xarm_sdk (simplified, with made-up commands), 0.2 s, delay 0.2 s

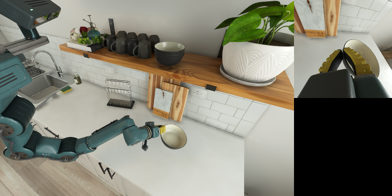R 307 -469 232, 73 -47 -50, -26 -86 44, 2. Base. Camera -181 -513 843, 75 20 -63, 25 -97 -1
arm.set_servo_cartesian([307.5, -468.7, 231.9, 138.6, -48.5, 16.9])
arm.set_gripper_position(18)
base.move(0.0, 0.0, 0.0)

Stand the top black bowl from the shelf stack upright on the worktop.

arm.set_servo_cartesian([308.4, -481.1, 139.8, 137.9, -47.2, 18.5])
arm.set_gripper_position(2)
base.move(0.0, 0.1, 0.0)
